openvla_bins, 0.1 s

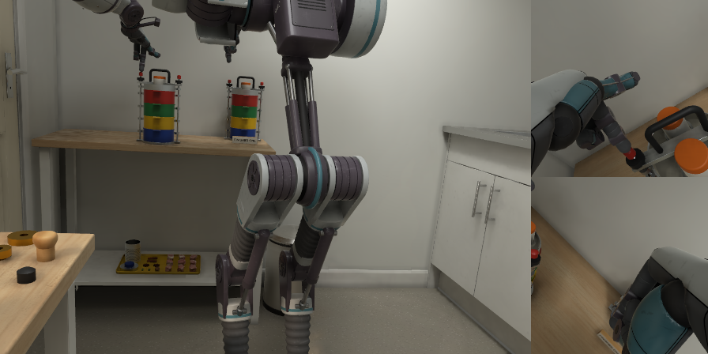R -138 -463 1687, -6 98 19, -41 -20 89, 0, tips 29 53 100, 26 59 153, 8 54 93. L -488 -427 1681, -11 91 41, 13 42 -90, 0, tips 82 -107 103, 27 -58 153, 9 -55 93. Base. Camera 1023, 7 -98 -20

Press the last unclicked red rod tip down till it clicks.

128 128 128 128 128 128 0 128 128 128 128 128 128 128 128 128 128 128 128 128 128 128 0 126 130 128 127 119 132 128 128 128 128 128 128
